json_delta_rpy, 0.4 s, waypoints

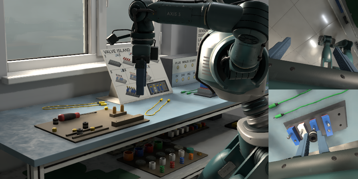R 4 -776 140, 1 0 -100, -72 -70 -1, 21. L 348 370 259, 0 0 -100, 0 -100 0, 110. Base. Camera 287 1441 475, 7 -98 -21, -100 -8 1

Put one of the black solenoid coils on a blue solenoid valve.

{"right": {"position": {"x": -0.7, "y": -4.8, "z": -5.2}, "rotation": {"roll": -0.2, "pitch": 0.4, "yaw": -0.6}, "grip": 0.00}, "left": {"position": {"x": 0.0, "y": 0.1, "z": -0.3}}, "base": {"forward": -0.4, "left": -0.5, "turn_left": 0.0}}
